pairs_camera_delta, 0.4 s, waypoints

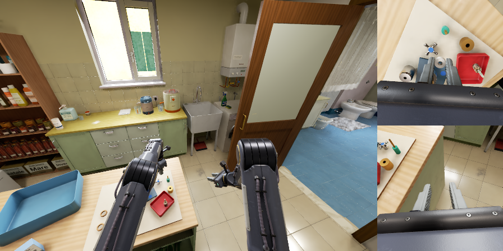R 144 325 796, -51 26 82, 75 -33 57, 34. L -186 303 825, 0 86 50, 71 35 -61, 20. Base. Camera 822, 0 -86 -51

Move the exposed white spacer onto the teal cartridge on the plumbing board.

R: position x=+0 y=+0 z=+0 | L: position x=+40 y=+22 z=+39 rotation rx=+0.3 ry=+0.1 rz=-0.1 grip=-3 | base forward=+0 left=+0 turn_left=+0.0
